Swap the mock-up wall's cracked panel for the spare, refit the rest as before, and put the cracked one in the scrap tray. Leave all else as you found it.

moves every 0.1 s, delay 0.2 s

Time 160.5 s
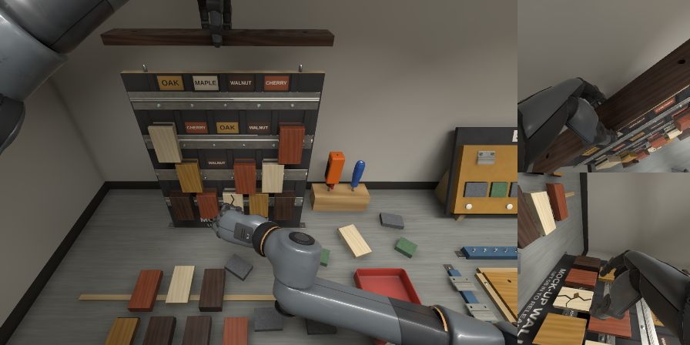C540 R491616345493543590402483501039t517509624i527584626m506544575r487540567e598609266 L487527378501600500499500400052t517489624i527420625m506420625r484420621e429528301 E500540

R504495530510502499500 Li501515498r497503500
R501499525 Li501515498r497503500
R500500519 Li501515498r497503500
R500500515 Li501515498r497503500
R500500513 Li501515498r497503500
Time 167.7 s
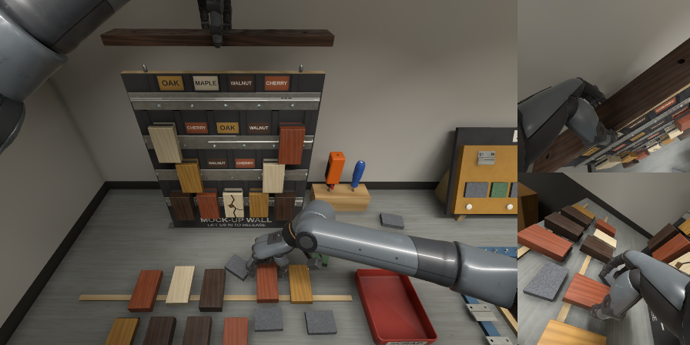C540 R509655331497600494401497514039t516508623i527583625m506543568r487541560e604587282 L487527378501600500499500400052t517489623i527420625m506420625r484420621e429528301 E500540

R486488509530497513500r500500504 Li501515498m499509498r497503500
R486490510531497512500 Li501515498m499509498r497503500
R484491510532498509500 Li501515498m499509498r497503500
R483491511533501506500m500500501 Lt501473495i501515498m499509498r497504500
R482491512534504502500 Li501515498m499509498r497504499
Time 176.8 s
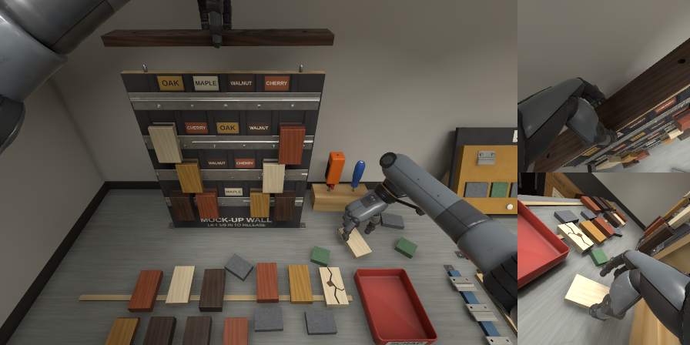C540 R579657361500600498402499481039t517508624i527584625m506544575r487540567e600588284 L487527378501600500499500400052t517489623i527420625m506420625r484419621e429528301 E500540

Li501515498m499509498r497504500
Li501515498m499509498r497504500
R500500500 Li501515498m499509498r497504499
Li501515498m499509498r497504499
Li501515498m499509498r497504500
Li501515498r497503500
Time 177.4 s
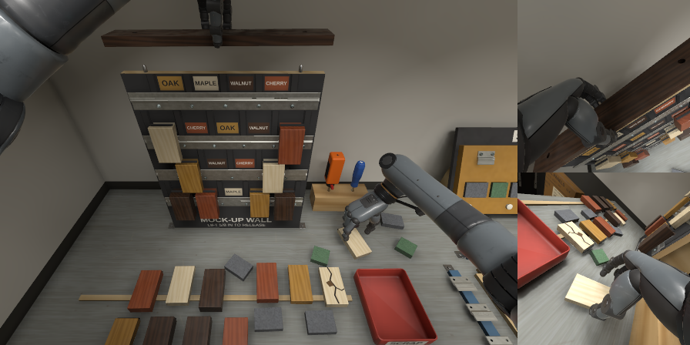C540 R579657361500600498402500482039t517508624i527584625m506544575r487540567e600588284 L487527378501600500499500400052t517489623i527420625m506420625r484420621e429528301 E500540

Li501515498m499509498r497503500
R500500500 Li501515498m499509498r497504500
R500502500t500498500i500502500 Li501515498m499509498r497504500
R500510500 Li501515498m499509498r497504500
R499516500500500501500i500502500 Li501515498m499509498r497504499
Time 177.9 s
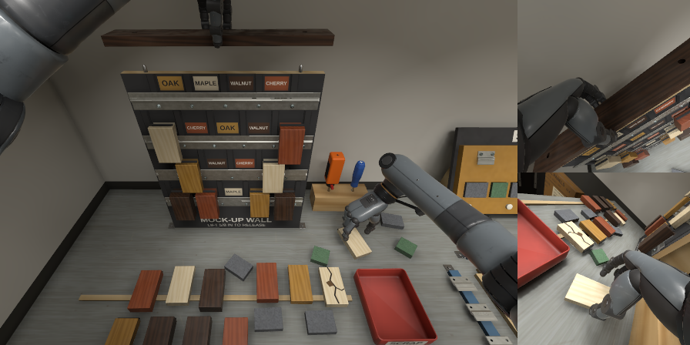C540 R579657361500600498402500482039t517508624i527584625m506544575r487540567e600588285 L487527378501600500499500400052t517489623i527420625m506420625r484420621e429528301 E500540

R499517501 Li501515498m499509498r497504499
R499513501 Li501515498m499509498r497504499
R500506501 Li501515498m499509498r497503500
R500501500 Li501515498m499509498r497503500
Li501515498m499509498r497503500
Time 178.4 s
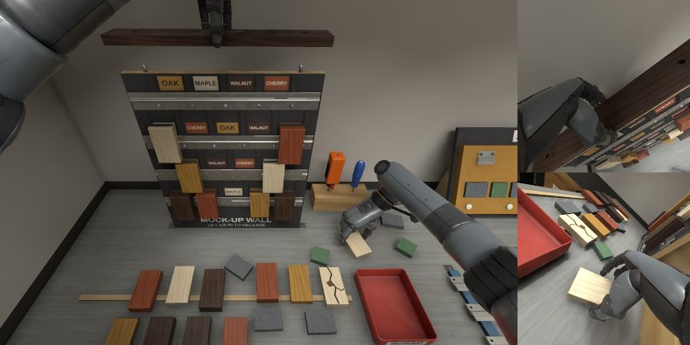C540 R578664361499600498402499482042t517507624i527586625m506544575r487540567e595590287 L487527378501600500499500400052t517489623i527420625m506420625r484420621e429528301 E500540

Li501515498m499509498r497503500
Rt500503500i499496500 Li501515498m499509498r497503500
Rt500504500i499495500 Li501515498m499509498r497503500
Ri499495500 Li501515498m499509498r497504500
Rt500503500i499495500 Li501515498m499509498r497504500
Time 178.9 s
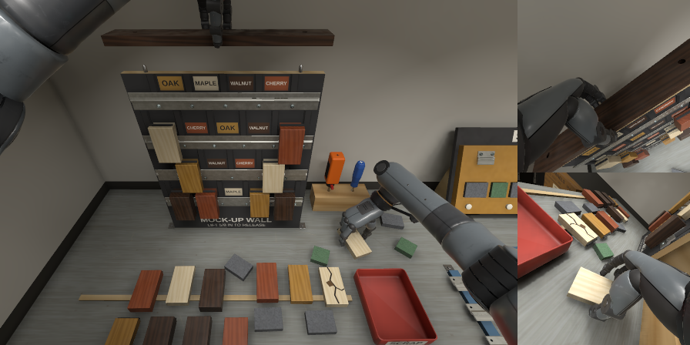C540 R578664361499600498402499482039t517508624i527584625m506544575r487540567e595590287 L487527378501600500499500400052t517489623i527420625m506420625r484419621e429528301 E500540

Rt500503500i499495500 Li501515498m499509498r497504500
Rt500499500i500499500 Li501515498m499509498r497504500
Rt501507500i500492499m500500499r500500499 Li501515498m499509498r497504500
Rt501515499i499485498m500500497r500500497 Li501515498m499509498r497504499
R500496499t502520498i499482497 Li501515498m499509498r497504499
R500487495m500500497r500500497 Li501515498m499509498r497504499
R498477491502501500500t503522497i499480496m500500497r500500497e527496482 Lt503473495i501515498m499509498r497503500
